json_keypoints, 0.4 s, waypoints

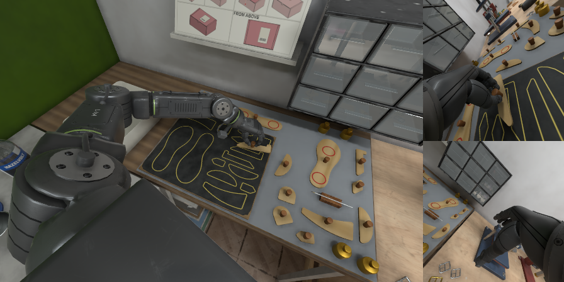R 399 -340 292, 33 9 -94, 91 24 34, 81, tips 13 -10 103, 18 89 104, 3 90 105, -11 90 102, -24 88 86. L 523 204 66, 10 -14 -98, -57 81 -18, 10, tips 13 -28 104, 20 -51 105, 6 -52 105, -9 -36 48, -18 -35 43. Base. Head 40 52. Camera 110 48 613, 47 40 -79, 64 -77 0
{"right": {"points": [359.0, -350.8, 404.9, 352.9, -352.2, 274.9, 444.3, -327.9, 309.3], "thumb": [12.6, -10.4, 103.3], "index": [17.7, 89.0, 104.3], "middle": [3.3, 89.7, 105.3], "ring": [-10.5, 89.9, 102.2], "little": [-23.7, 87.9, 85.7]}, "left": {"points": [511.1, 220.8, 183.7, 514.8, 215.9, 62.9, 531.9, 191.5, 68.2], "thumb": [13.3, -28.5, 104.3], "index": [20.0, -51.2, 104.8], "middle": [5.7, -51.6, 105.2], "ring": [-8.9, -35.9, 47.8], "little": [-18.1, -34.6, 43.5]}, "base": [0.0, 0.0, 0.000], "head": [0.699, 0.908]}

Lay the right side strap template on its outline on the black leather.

{"right": {"points": [358.8, -350.5, 405.0, 352.8, -352.1, 275.1, 444.1, -327.8, 309.4], "thumb": [12.5, -10.3, 103.3], "ring": [-10.6, 89.9, 102.2]}, "left": {"points": [493.0, 239.6, 162.1, 498.6, 227.5, 42.4, 507.8, 210.1, 46.3], "thumb": [13.9, -37.3, 101.5], "index": [19.1, -47.2, 103.7], "middle": [5.5, -46.7, 103.3], "ring": [-9.1, -36.1, 47.6], "little": [-17.5, -34.7, 44.2]}}
